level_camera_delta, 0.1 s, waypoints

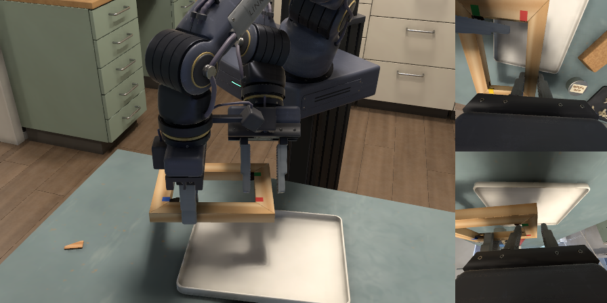R 57 423 582, 0 76 -65, 100 0 -1, 41. L -52 426 529, 0 100 0, -1 0 -100, 25. Camera 1316, 0 53 85, 100 0 0

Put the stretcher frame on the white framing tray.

R500497501500500500501 L500499501500499500475
